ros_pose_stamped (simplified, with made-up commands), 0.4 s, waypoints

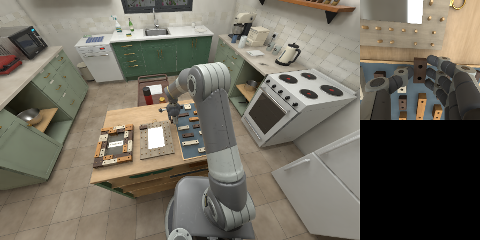R 605 231 84, 4 0 -100, 96 26 4, 24, tips 0 -25 176, 30 23 178, 0 23 178, -30 22 178. Base. Camera 16 160 814, 63 3 -78, 4 -100 0
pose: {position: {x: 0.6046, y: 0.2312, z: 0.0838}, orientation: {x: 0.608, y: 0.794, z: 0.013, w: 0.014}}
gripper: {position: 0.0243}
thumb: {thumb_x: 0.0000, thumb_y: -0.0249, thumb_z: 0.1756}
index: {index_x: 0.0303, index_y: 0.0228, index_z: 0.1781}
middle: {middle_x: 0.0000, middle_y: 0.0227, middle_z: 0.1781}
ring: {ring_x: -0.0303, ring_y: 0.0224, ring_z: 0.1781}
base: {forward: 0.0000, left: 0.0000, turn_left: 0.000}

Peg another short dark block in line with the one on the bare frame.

pose: {position: {x: 0.5943, y: 0.3278, z: 0.0796}, orientation: {x: 0.613, y: 0.790, z: 0.018, w: 0.014}}
gripper: {position: 0.0094}
thumb: {thumb_x: 0.0000, thumb_y: -0.0175, thumb_z: 0.1734}
index: {index_x: 0.0303, index_y: 0.0189, index_z: 0.1770}
middle: {middle_x: 0.0000, middle_y: 0.0188, middle_z: 0.1771}
ring: {ring_x: -0.0303, ring_y: 0.0185, ring_z: 0.1771}
